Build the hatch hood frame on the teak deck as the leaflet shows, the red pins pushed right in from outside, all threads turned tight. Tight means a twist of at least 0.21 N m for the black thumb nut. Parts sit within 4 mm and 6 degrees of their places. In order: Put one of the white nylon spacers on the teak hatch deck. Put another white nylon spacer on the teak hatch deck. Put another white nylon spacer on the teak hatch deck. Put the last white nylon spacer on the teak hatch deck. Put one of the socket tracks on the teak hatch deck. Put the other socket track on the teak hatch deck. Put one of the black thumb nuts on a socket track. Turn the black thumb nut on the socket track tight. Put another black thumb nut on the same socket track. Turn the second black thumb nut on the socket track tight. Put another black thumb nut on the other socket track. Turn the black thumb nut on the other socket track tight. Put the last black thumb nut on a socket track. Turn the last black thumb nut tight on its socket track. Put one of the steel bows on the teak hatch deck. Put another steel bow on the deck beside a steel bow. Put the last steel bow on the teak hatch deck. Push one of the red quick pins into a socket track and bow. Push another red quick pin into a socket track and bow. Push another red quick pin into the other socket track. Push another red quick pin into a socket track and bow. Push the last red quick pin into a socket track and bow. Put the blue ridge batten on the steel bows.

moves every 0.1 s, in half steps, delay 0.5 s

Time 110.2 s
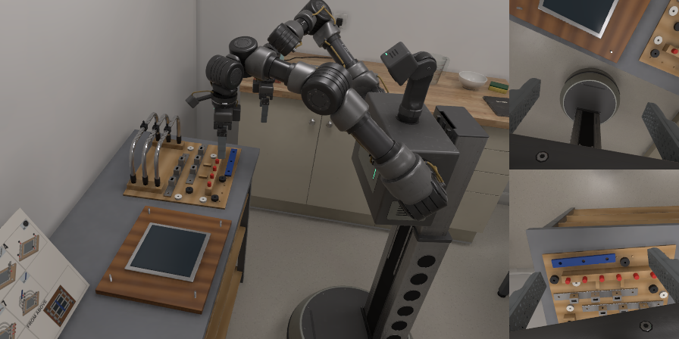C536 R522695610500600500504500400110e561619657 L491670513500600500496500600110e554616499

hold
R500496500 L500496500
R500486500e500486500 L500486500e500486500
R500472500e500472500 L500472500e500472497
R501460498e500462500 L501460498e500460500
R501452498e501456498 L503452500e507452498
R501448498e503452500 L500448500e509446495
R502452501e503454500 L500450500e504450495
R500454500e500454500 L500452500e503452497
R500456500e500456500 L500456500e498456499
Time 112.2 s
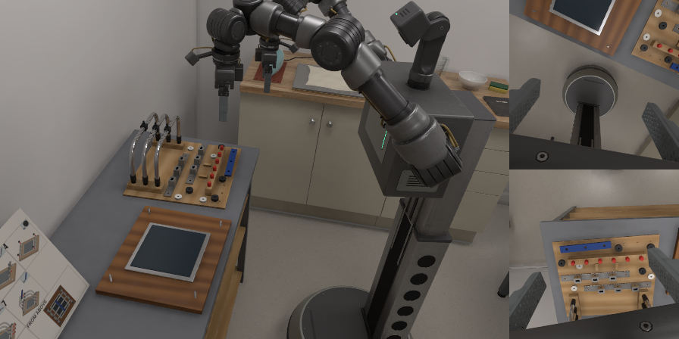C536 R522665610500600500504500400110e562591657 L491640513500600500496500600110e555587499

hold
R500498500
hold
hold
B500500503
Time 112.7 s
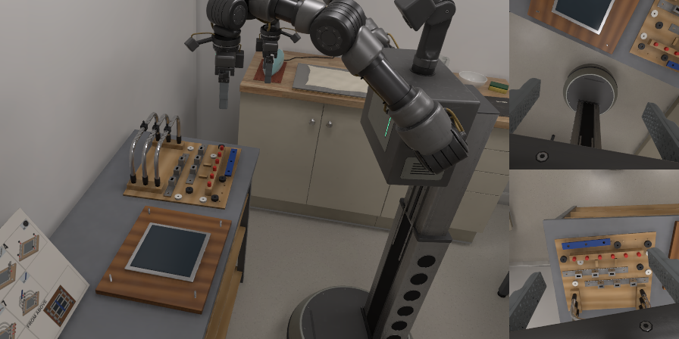C536 R522658610500600500504500400110e561581657 L491633513500600500496500600110e554578499

B500500511
B500500522
B500500534
R499498492 L501500493 B500500544
B500500553
L501500493 B500500560
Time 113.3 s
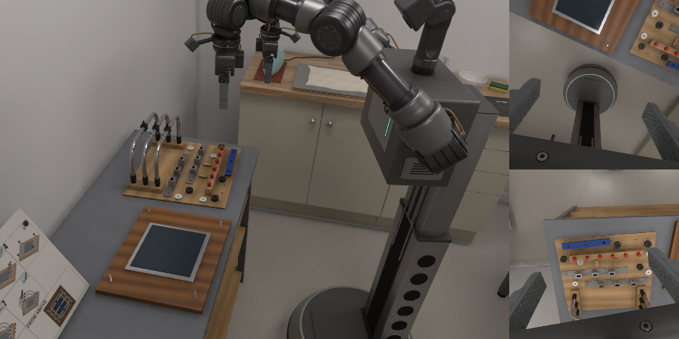C536 R521658609500600500505500400110e560581656 L491633512500600500496500600110e554578498

B500500566
B500500572
L503498500 B500500576
B500500577
B500500578
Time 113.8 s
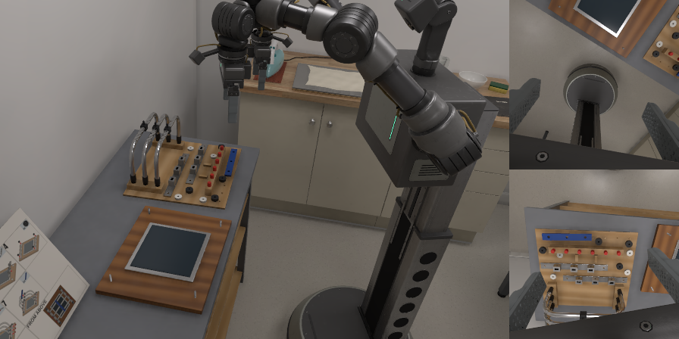C536 R513658593500600500518500402110e546581645 L497633493500600500482500598110e561578488

R501498498 B500500577
B500500576
R502500501 B500500571
B500500565
B500500557
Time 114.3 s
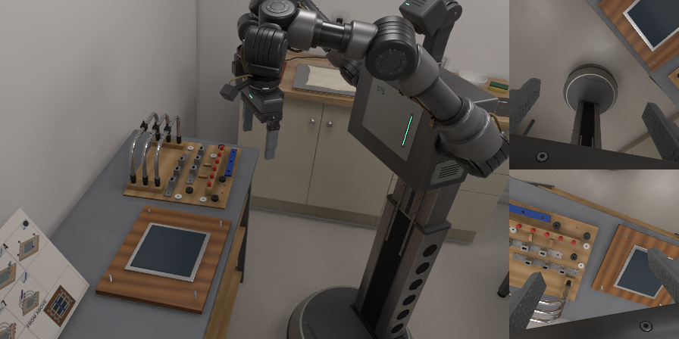C536 R505658557500600500544500410110e522581616 L516633456500600500456500590110e579578468

B500500549
B500500540
R499500504 L497500503 B500500530
B500500519
B500500508
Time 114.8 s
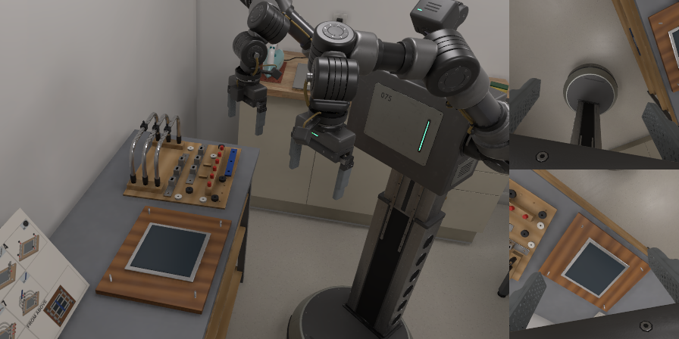C536 R506658519500600500567500426110e506581581 L545633425500600500433500574110e602578455

R498500506 L496498505 B505500501
B513500499
R497500497 B523500499
R495502491 B533500499
B542500499
